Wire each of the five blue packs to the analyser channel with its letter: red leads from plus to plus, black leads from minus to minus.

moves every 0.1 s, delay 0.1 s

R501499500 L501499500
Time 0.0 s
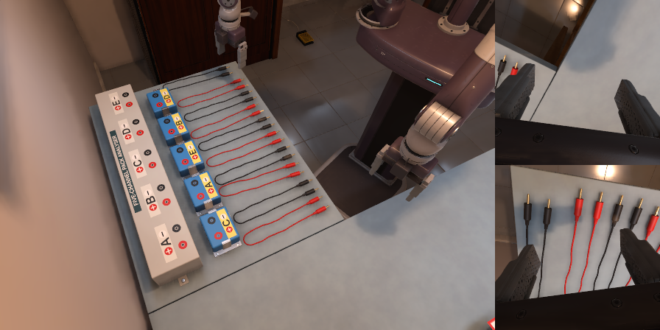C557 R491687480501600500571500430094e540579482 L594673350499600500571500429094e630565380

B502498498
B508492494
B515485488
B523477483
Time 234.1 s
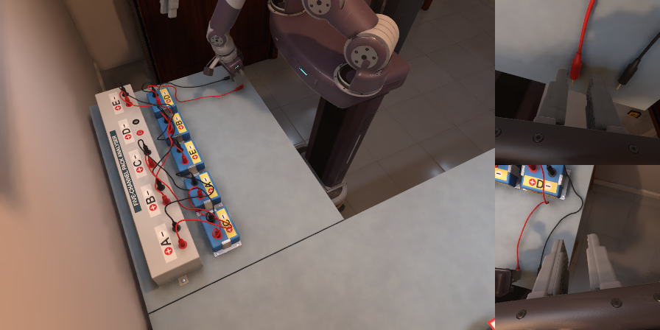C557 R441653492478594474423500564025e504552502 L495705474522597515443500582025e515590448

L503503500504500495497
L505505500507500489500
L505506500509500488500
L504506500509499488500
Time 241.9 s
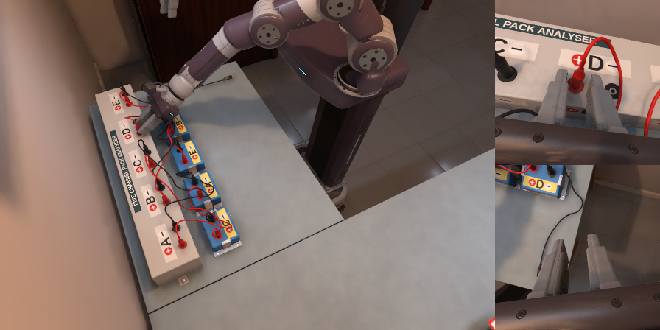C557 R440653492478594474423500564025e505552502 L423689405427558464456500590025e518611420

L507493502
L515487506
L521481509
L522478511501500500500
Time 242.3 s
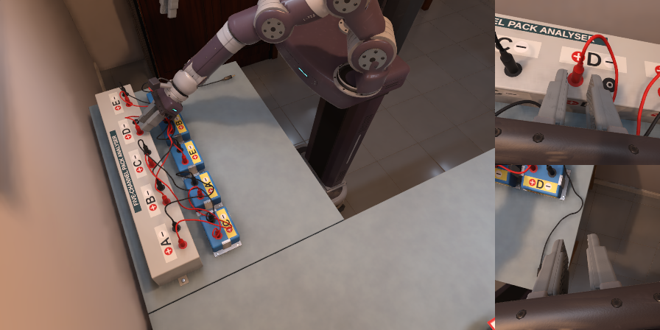C557 R440653492479594474423500564025e505552502 L427685407427558464456500590025e521608421

L513481513507503500500
L501486517514507500500
L490490528517510499500
L483492542519511498500
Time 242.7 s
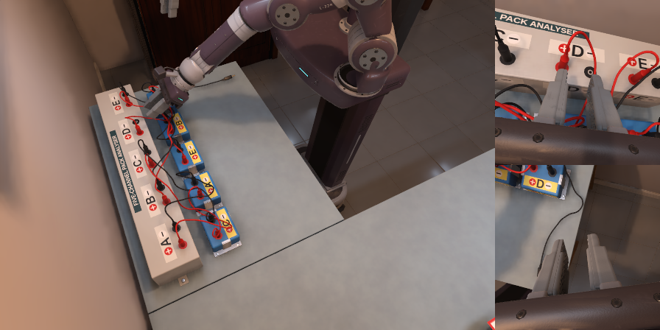C557 R441653492478594474423500564025e505552502 L430678414424561478463487592025e528599420

L485495551519510496500
L490496556518510494500
L500499558517510492500
L510501557517509490500
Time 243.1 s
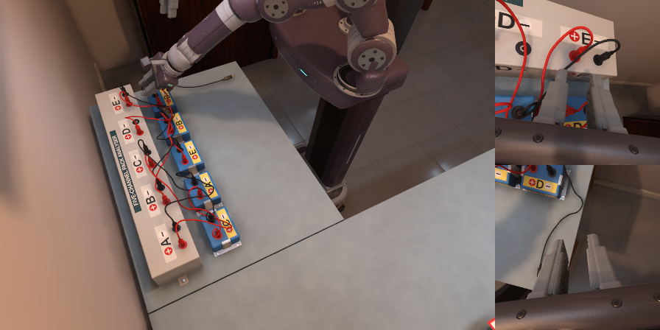C557 R440653492478594474423500564025e505552502 L424676437428569507475465590025e522596423

L518503556516509488500
L523505554514509487500
L528508552512508486500
L531510550511507484500
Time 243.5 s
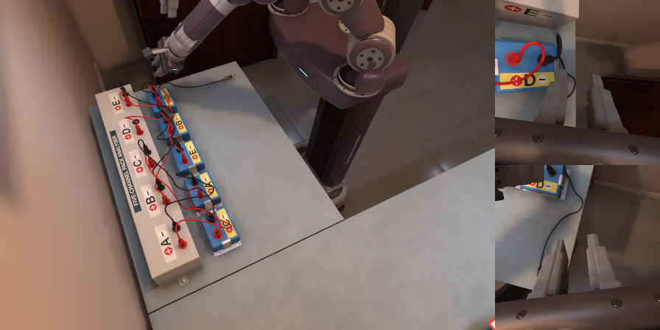C557 R441653492478594474423500564025e505552502 L432678461443576531478450583025e516589429

L535511548509506482500
L538513544507506481500
L541515540506506480500
L544517536504505478500
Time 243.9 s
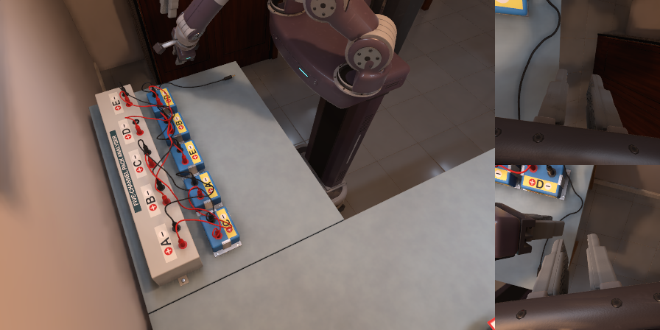C557 R440653492478594474423500564025e505552502 L446684482468583545471446579025e512587437

L548519530501504476500
L550521522497503474500
L549522505494502474500
L545522490491502475500
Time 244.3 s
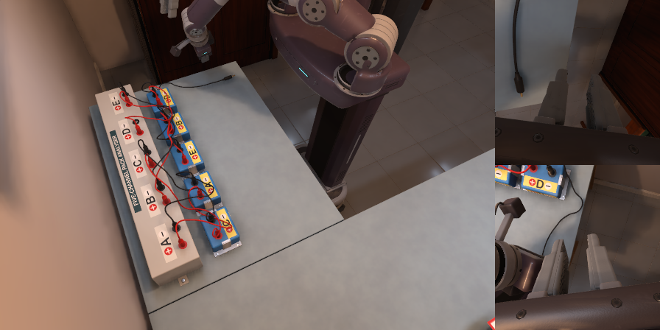C557 R441653492478594474423500564025e505552502 L467693494502589545458460581025e511593445

L537520481490501477500
L526516479489500481500
L517515482488500484500
L510513488489500487500
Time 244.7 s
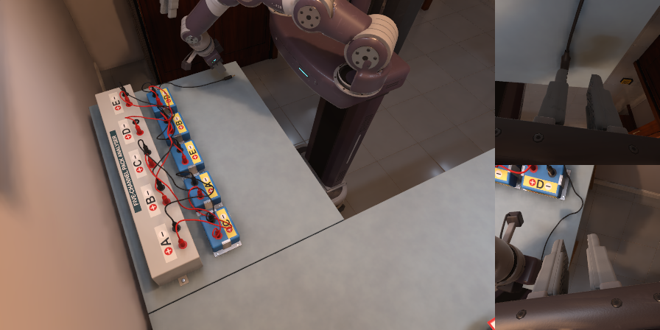C557 R440653492478594474423500564025e505552502 L481701486532590531450488586025e508601446

L505507494493500492500
hold
hold
L508505505502501497497
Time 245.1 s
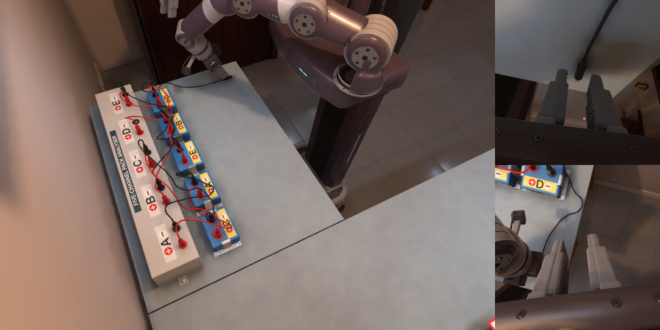C557 R440653492478594474423500564025e505552502 L482704484541588524449501586025e507610447

L514511510504501494500
L512513509504501493500
L507512505504501494500
L504511501503500497500
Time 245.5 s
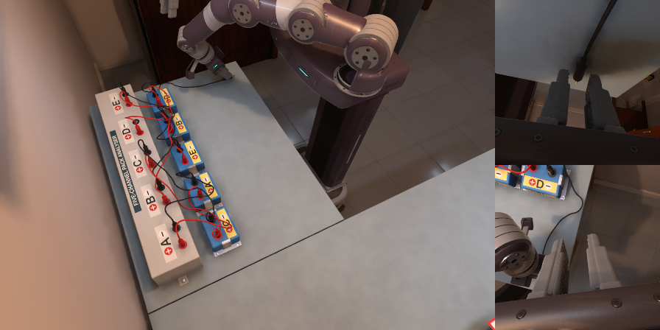C557 R440653492478594474423500564025e505552502 L486709488549583527451501587022e507617448

L502508500
L501504500
L501502500500500500478
hold
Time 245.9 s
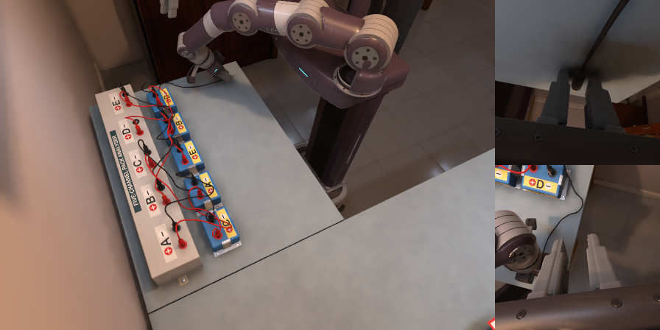C557 R441653492478594474423500564025e505552502 L486712488550582528451500587020e506622448

L502501499
hold
hold
L502496499
L502488499500500501500
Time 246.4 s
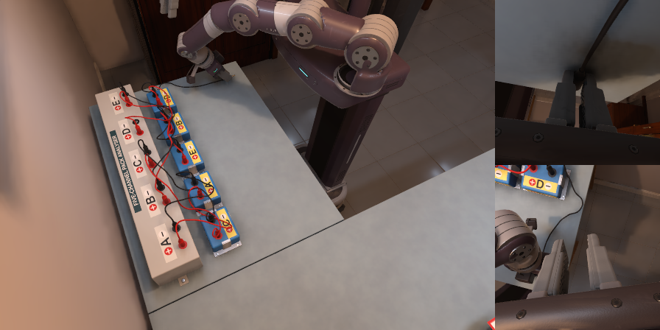C557 R440653492478594474423500564025e505552502 L486712488550582528451500587012e506623448

L500477498501499506500
L499469496502499510500
L497461491503499515500
L493456485503499519500
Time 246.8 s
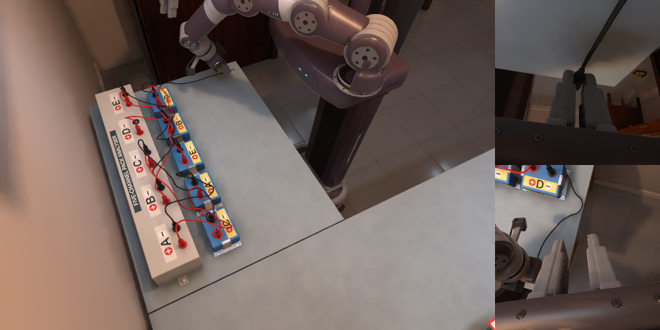C557 R440653492478594474423500564025e505552502 L486702487540586531450492586012e507608447

L489455478502500520500
L485457474501500520500
L480461469499500521500
L477464465498500521500
